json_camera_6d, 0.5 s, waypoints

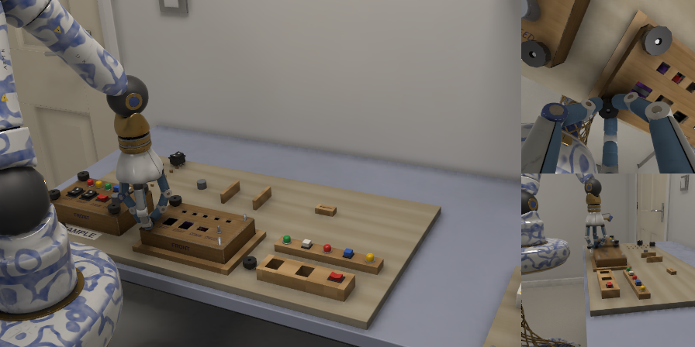R -220 86 1414, 7 89 44, 88 15 -45, 18, tips 0 -16 146, 16 5 146, -14 12 146. Base. Camera 766, -7 -90 -44
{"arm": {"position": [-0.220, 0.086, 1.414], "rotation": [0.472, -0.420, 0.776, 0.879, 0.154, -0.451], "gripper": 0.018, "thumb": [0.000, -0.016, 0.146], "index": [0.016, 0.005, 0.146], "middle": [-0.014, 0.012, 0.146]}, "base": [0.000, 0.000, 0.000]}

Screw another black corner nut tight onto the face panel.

{"arm": {"position": [-0.221, 0.086, 1.413], "rotation": [0.607, -0.390, 0.692, 0.791, 0.219, -0.571], "gripper": 0.003, "thumb": [0.001, -0.002, 0.139], "index": [-0.011, 0.007, 0.133], "middle": [0.000, -0.013, 0.133]}, "base": [0.000, 0.000, 0.000]}
